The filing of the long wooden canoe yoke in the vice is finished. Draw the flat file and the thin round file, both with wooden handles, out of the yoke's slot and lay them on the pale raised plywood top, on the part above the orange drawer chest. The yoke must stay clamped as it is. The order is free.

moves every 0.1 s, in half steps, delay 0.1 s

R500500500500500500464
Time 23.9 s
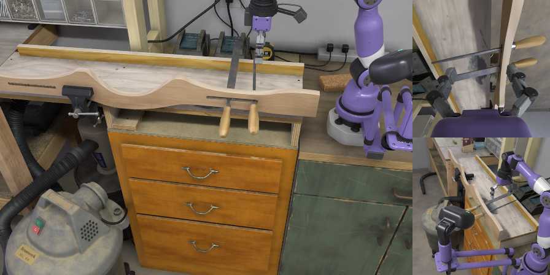C542 R531641486500600500483500401082

R499500498500504500500
R497502497501508502500
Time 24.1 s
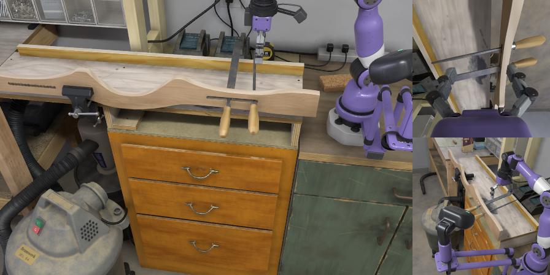C542 R531641486500600500483500401082

R493504492499516504500
R490504486497526505500
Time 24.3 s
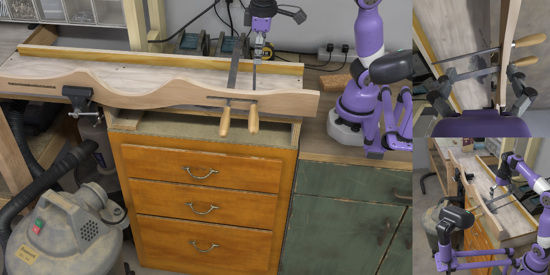C542 R531641485499600500479500402077

R489504483498532507500
R487504483498534507500
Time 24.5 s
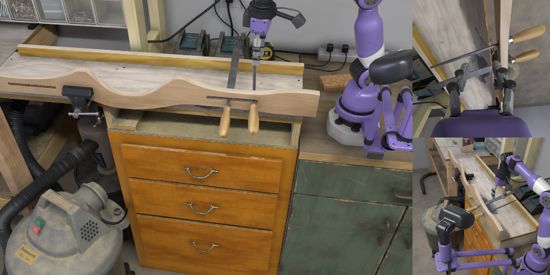C542 R529641483497600499468498405045

R487504483496536507500
R486504481496536507500
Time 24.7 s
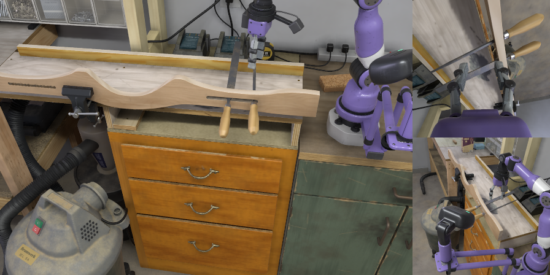C542 R528642482494600499456497410046

R486504481496536507500
R486504481496536507500
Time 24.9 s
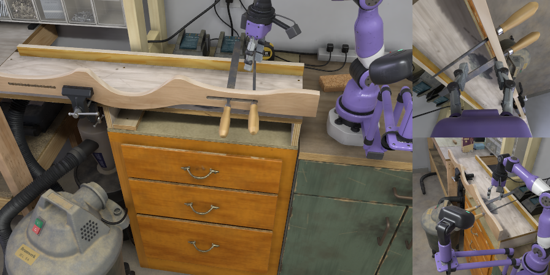C542 R527642480491600499444494418046

R486504481496536507500
R486506481493536506500
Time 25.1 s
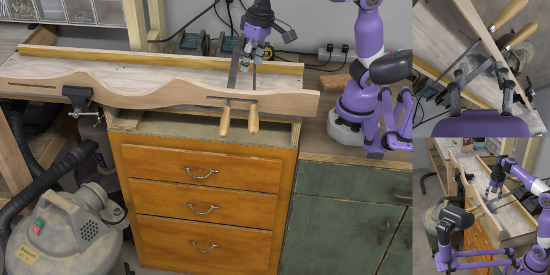C542 R525643478488599498433491427046

R486506481492536507500
R486506481492536507500
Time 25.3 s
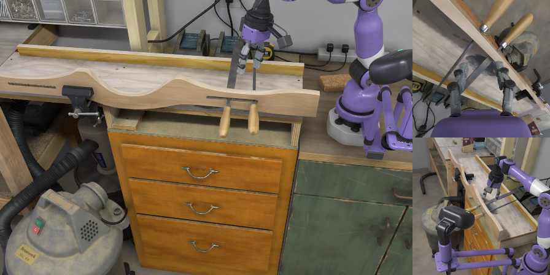C542 R523644476486599498423488437046

R486504481492536507500
R484506482492536507500
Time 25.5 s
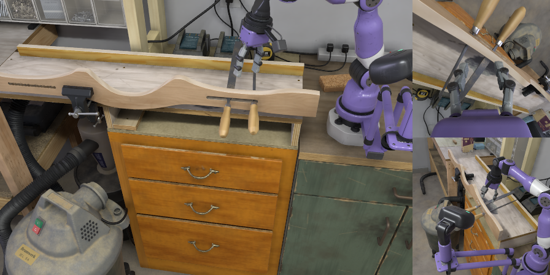C542 R522645474483599497416484449046

R485510484490536507500
R487512483490536507500
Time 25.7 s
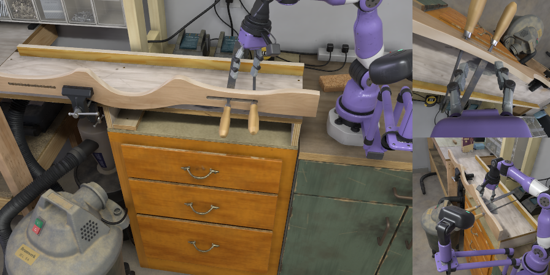C542 R520646472480598497410480462046

R487512483492534507500
R485516484492534507500
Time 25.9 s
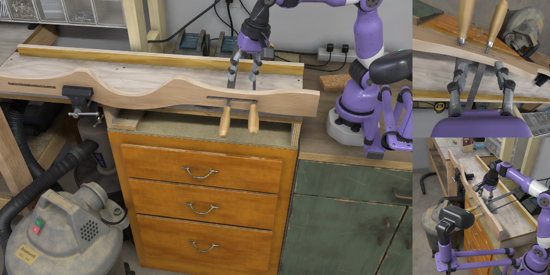C542 R519647470477597496406477475046

R483520484491534505500
R483524486491534505500
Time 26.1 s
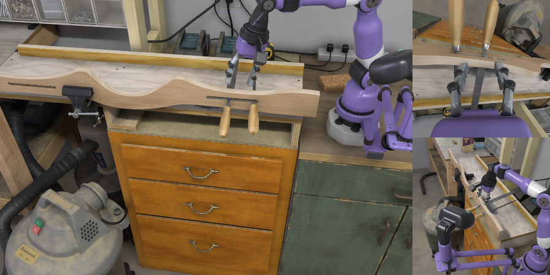C542 R517649468475597496404474489046

R488522489491528505500
R493518492494518502500
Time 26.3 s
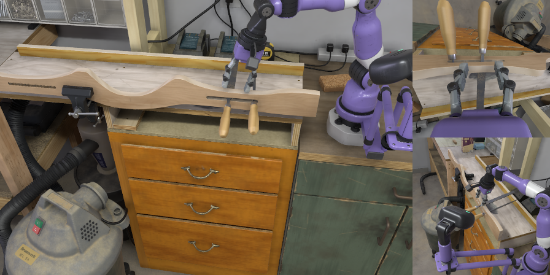C542 R515652467473596497404473502046

R495510497498508501500
hold
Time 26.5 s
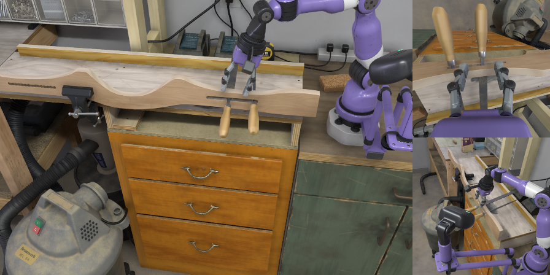C542 R514653466472596496404472508046

R500500500
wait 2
R498506499
